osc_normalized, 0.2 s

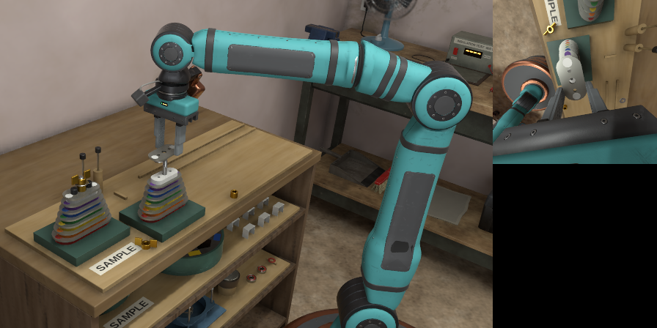R 468 326 191, 0 0 -100, 98 18 0, 40. Camera -362 1136 772, 53 -71 -47, -76 -64 10

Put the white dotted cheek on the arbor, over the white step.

[-0.017, 0.002, -0.031, 0.005, 0.004, -0.045, 0.42]
